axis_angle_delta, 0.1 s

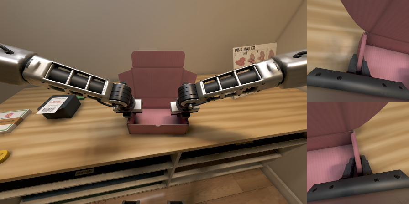R 481 -140 24, 45 -14 -88, 2 -99 16, 22. L 482 102 35, 50 0 -86, 0 -100 0, 9. Base. Head 0 40. Camera 122 0 402, 77 0 -64, 0 -100 0

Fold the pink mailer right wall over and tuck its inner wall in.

right position: 0.1 -0.2 -1.8; rotation: -0.13 -0.95 -0.27 3.7; gripper: 2.0
left position: 0.1 0.0 -0.1; rotation: -0.47 0.86 -0.17 0.1; gripper: 0.7
base: 0.0 0.0 0.0
